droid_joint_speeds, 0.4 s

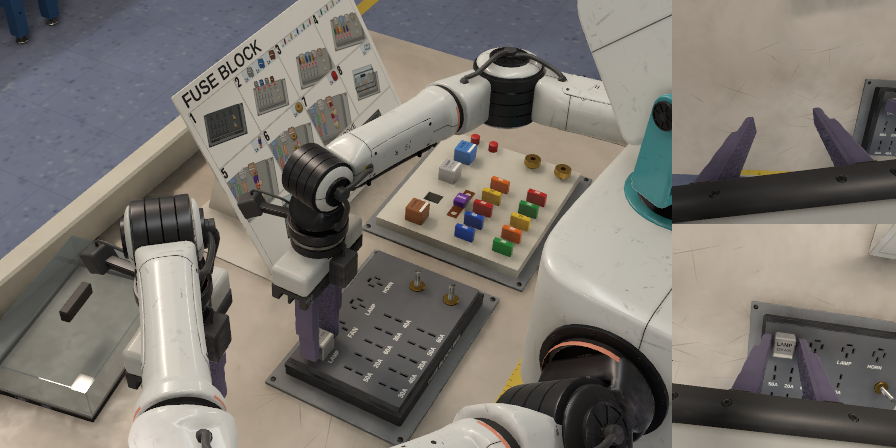R joints 87 -4 -87 78 -94 92 74, 423 94 37, 0 1 -100, 12 -99 -1, 36. L joints 137 67 -126 113 -71 91 60, 391 334 146, 0 -1 -100, 32 -95 0, 80. Torso joints 300. Base. Camera -100 726 953, 46 -59 -66, -79 -62 0

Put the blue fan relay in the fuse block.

[0.07, 0.00, 0.06, 0.01, 0.06, 0.07, 0.00, 0.72, 0.00, 0.00, 0.00, 0.00, 0.00, 0.00, 0.00, 0.37, 0.000, 0.000, 0.000, 0.000]
